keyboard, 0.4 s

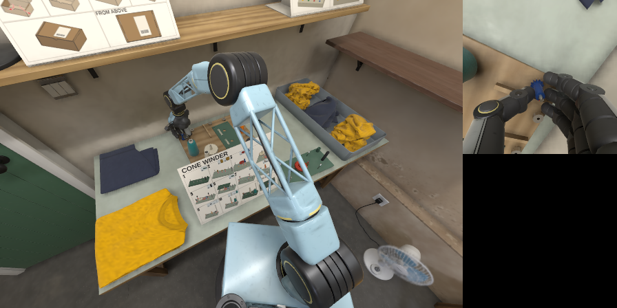R -291 758 706, -12 99 9, -80 -16 57, 13, tips 0 -20 176, 30 14 178, 0 16 179, -30 14 178. Base. Camera 1595, 0 81 59, 100 0 0

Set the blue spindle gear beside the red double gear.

> r5 x13 thumb 0 7 -3 index 0 -4 -1 middle 0 -5 -2 ring 0 -4 -1
